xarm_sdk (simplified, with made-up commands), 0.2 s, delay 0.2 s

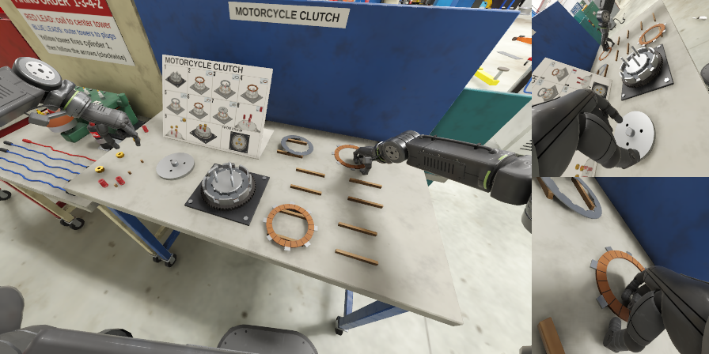R 663 -269 -3, 0 0 -100, 97 24 0, 16, tips 14 19 90, 14 59 91, 5 36 63, -8 34 56, -18 33 50. L 529 442 153, 1 0 -100, -30 95 0, 27, tips 12 -12 105, 13 -67 105, 5 -36 62, -8 -34 56, -18 -33 50. Base. Camera 132 9 510, 66 7 -75, 10 -99 0
right.set_servo_cartesian([663.0, -269.4, -3.0, -180.0, 0.1, 103.9])
right.set_gripper_position(168)
right.move_thumb(13.6, 19.4, 90.2)
right.move_index(14.1, 59.4, 90.7)
right.move_middle(5.2, 36.5, 62.8)
right.move_ring(-8.3, 33.7, 55.9)
right.move_little(-18.2, 32.9, 50.5)
left.set_servo_cartesian([529.0, 442.3, 153.5, -179.8, 0.3, -162.5])
left.set_gripper_position(285)
left.move_thumb(12.5, -12.1, 105.0)
left.move_index(12.6, -66.9, 105.2)
left.move_middle(5.2, -36.3, 62.2)
left.move_ring(-8.1, -34.1, 55.7)
left.move_little(-18.3, -33.0, 49.5)
base.move(0.0, 0.0, 0.0)

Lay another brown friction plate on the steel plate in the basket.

right.set_servo_cartesian([662.2, -269.1, -5.7, -179.8, 0.1, 103.9])
right.set_gripper_position(134)
right.move_thumb(14.5, 22.9, 90.1)
right.move_index(14.1, 56.3, 91.7)
right.move_middle(5.8, 36.5, 62.4)
right.move_ring(-8.3, 33.7, 56.0)
right.move_little(-18.1, 32.9, 50.5)
left.set_servo_cartesian([529.4, 442.2, 153.5, -179.8, 0.2, -162.5])
left.set_gripper_position(290)
left.move_index(12.6, -67.1, 105.2)
left.move_middle(5.2, -36.4, 61.9)
left.move_ring(-8.1, -34.1, 54.9)
left.move_little(-18.1, -33.0, 49.6)
base.move(0.0, 0.2, 0.0)
